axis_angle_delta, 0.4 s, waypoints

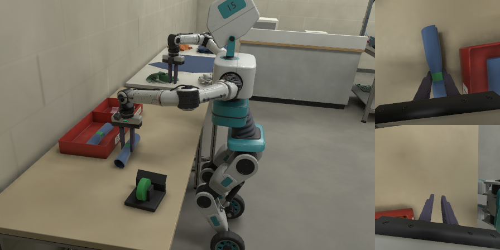R 413 -218 178, 0 0 -100, -97 25 0, 22. L 492 421 34, 0 0 -100, 100 0 0, 31. Base. Camera 41 1673 770, 13 -90 -42, -99 -16 5

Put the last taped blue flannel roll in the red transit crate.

right position: 0.0 0.0 0.0
left position: 0.3 -0.6 4.1; gripper: 2.7
base: 0.0 0.0 0.0
